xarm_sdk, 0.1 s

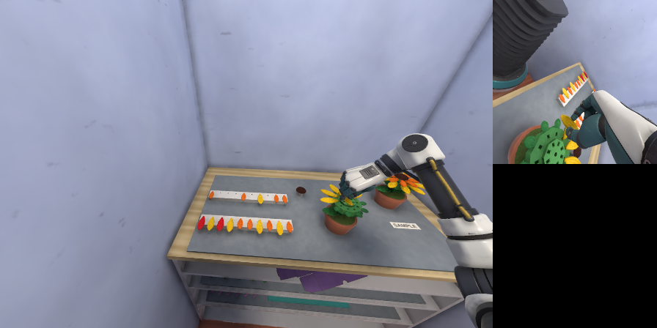R 448 -439 217, 28 1 -96, -2 100 0, 6, tips 16 32 124, 16 62 125, 7 44 67, -10 42 59, -22 40 54. Base. Head -10 31. Camera 99 -22 626, 82 -14 -55, -17 -99 0
arm.set_servo_cartesian([448.5, -439.4, 216.9, -180.0, 16.1, -178.9])
arm.set_gripper_position(51)
arm.move_thumb(15.5, 31.9, 124.3)
arm.move_index(15.8, 61.5, 125.4)
arm.move_middle(6.5, 43.7, 67.0)
arm.move_ring(-10.4, 41.7, 58.9)
arm.move_little(-21.9, 40.2, 53.8)
base.move(0.0, 0.0, 0.0)
head.move(-9.9, 30.9)

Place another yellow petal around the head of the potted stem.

arm.set_servo_cartesian([420.9, -474.6, 212.9, -179.9, 12.0, -176.9])
arm.set_gripper_position(0)
arm.move_thumb(15.5, 35.9, 123.4)
arm.move_index(15.6, 57.3, 124.3)
arm.move_middle(6.5, 43.7, 66.8)
arm.move_ring(-10.4, 41.7, 59.9)
arm.move_little(-21.5, 40.2, 53.8)
head.move(-9.8, 30.9)
